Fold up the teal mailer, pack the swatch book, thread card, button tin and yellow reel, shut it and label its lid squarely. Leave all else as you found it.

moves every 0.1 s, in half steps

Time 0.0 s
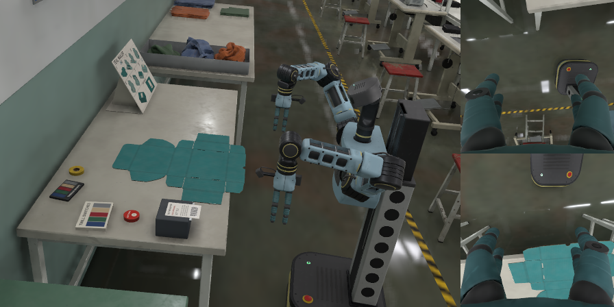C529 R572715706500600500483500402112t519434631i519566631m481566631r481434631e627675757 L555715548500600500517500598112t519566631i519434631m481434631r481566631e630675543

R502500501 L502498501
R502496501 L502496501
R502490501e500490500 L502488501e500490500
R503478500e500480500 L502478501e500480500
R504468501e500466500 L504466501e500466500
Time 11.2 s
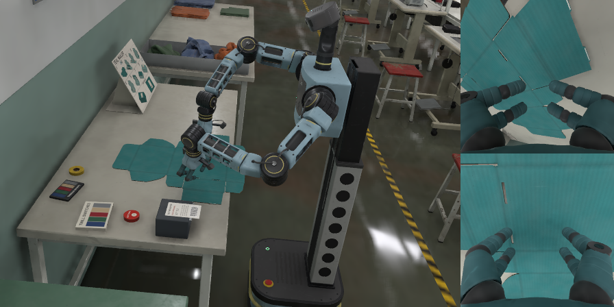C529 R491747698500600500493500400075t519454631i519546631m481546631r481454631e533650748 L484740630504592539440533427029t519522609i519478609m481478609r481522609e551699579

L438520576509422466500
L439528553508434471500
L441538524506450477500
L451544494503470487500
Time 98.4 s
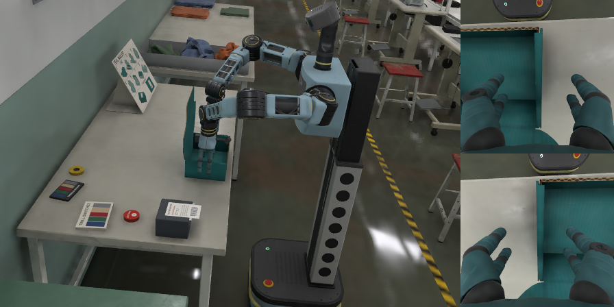C529 R500737716500600505492505400101t519440631i519557631m481557631r481443631e541652771 L495737653500600504488503401107t519562631i519439631m481439631r481561631e529648592

R544376559i500509500m500509500r500491500 L521396484500552500500m500495500r500505500
R558388578 L525410479499568502500i500497500
R569396592 L530422476499580502500t500501500
R574400599 L534428474499588502500e530476463
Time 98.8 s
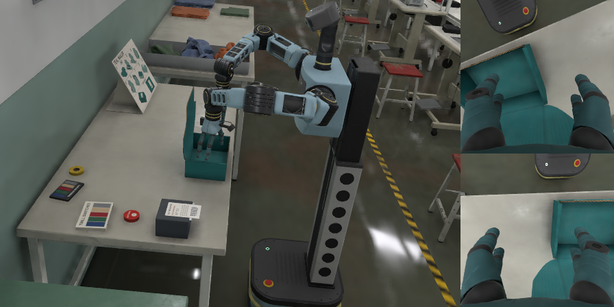C529 R508716728499600505492505400112t519434631i519565631m481565631r481434631e554644785 L499721650500600503454503411112t519566631i519434631m481434631r481566631e534641584

R577402602i500501500 L534430474499590502500e531478466
R577402602 L534432474499592502500e531480466
R577402602 L533432473499592502500
R577404602 L536434472499592502500
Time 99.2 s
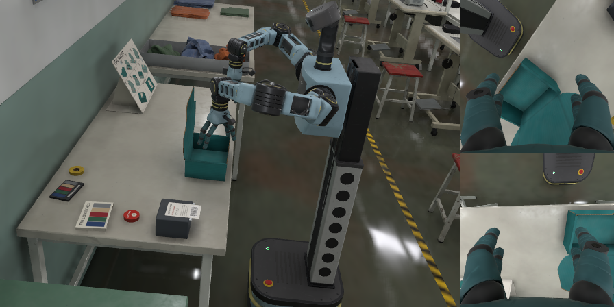C529 R521699746499600504492504400112t519434631i519566631m481566631r481434631e575644798 L505708646500600503414501449112t519566631i519434631m481434631r481566631e540637578

R574406599 L534434471499590502500
R569412592 L536434472499590502500
R558426578 L534432471499590502500
R544444559 L533432473499592502500
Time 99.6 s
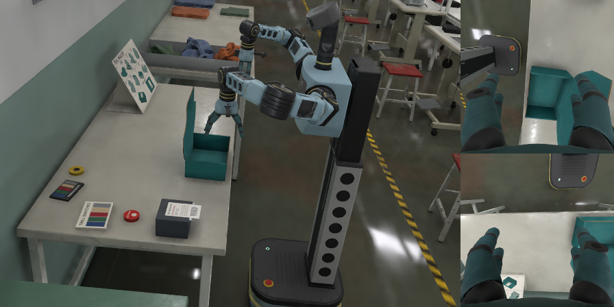C529 R533683762499600504492504400112t519434631i519566631m481566631r481434631e592651803 L511697641500600503400500501112t519566631i519434631m481434631r481566631e546637571

R528466536 L533432473499592502500e530490478
L533434473497590500500
L530438473499590502500
L526444475499590502500
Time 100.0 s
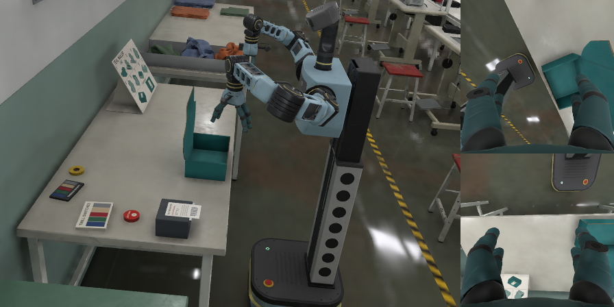C529 R536679766500600505492505400112t519434631i519566631m481566631r481434631e595653804 L515686637500600502412499548112t519566631i519434631m481434631r481566631e551636567

L511458478499590502500
L493478484499590502500
L471502492498590499500
L454522496498590499500e479506514
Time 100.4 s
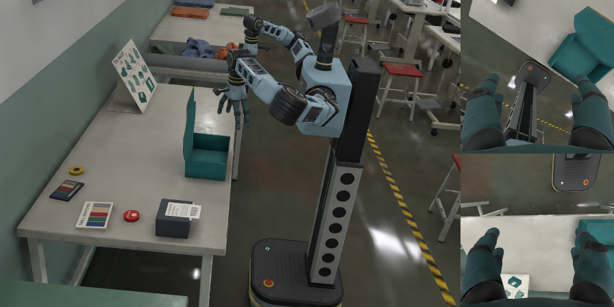C529 R537679766500600505492505400112t519434631i519566631m481566631r481434631e595653804 L515680633500600502456499590112t519566631i519434631m481434631r481566631e552637566

L440534500499590502500
L435538501500590503500
L435540501500590503500
L433542500500590503500
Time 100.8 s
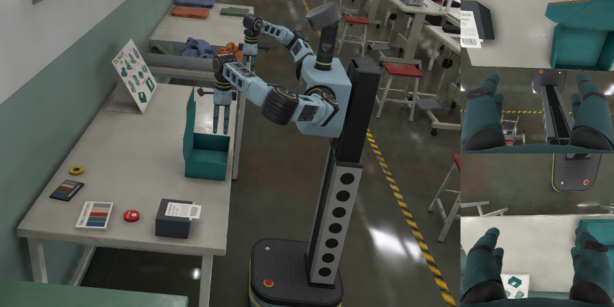C529 R536679767501600505492505400112t519434631i519566631m481566631r481434631e595653804 L504686633501600501510499600112t519566631i519434631m481434631r481566631e547639570

L435542501500590503500
L433542500500590503500
L432542501500590503500e469516529
L433542503500592503500e469514532
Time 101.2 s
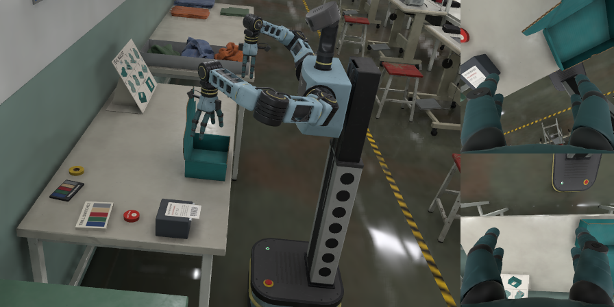C529 R536679767501600505492505400112t519434631i519566631m481566631r481434631e595653804 L492694634501600501560499580112t519566631i519434631m481434631r481566631e541643574

L433542503500590503500
L435542501500590503500
L432542501500590503500
L433542500500590503500
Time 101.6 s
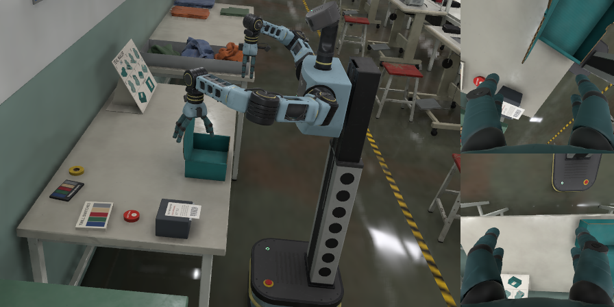C529 R536679767501600505492505400112t519434631i519566631m481566631r481434631e595653804 L480701634501600500593499536112t519566631i519434631m481434631r481566631e535646581

L435540501500586503500
L440536500500580503500
L452530502500566503500
L466522501500550503500
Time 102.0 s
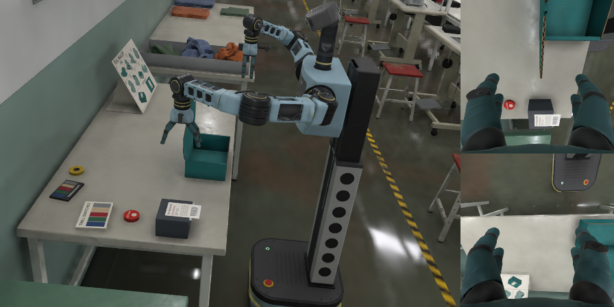C529 R536679767501600505492505400112t519434631i519566631m481566631r481434631e595653804 L470707634501600500600499493112t519566631i519434631m481434631r481566631e530650588

L482512500500530503500
L491504498
hold
hold
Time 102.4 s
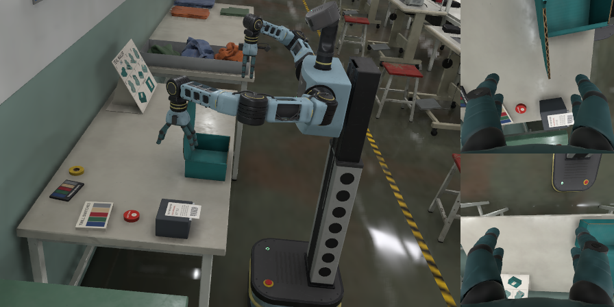C529 R536679767501600505492505400112t519434631i519566631m481566631r481434631e595653804 L467709635500600500597500475112t519566631i519434631m481434631r481566631e529651590

hold
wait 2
R506498499 L503498497
L504498495
R506498499
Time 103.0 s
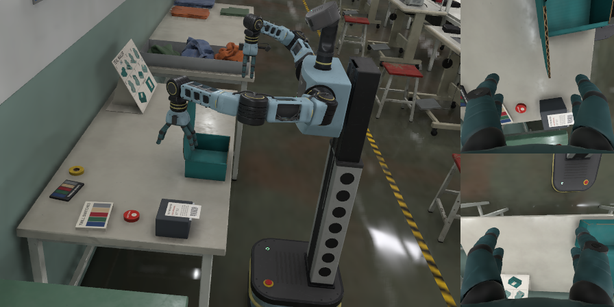C529 R537679767501600505492505400112t519434631i519566631m481566631r481434631e595653804 L467709634500600500597500475112t519566631i519434631m481434631r481566631e529651590

hold
hold
hold
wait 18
B503500501
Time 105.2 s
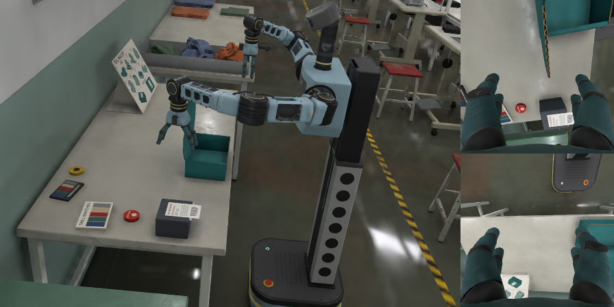C529 R537679767501600505492505400112t519434631i519566631m481566631r481434631e595653804 L467709634500600500597500475112t519566631i519434631m481434631r481566631e529651589

B510501505
B518503509
B527504512
B534505515
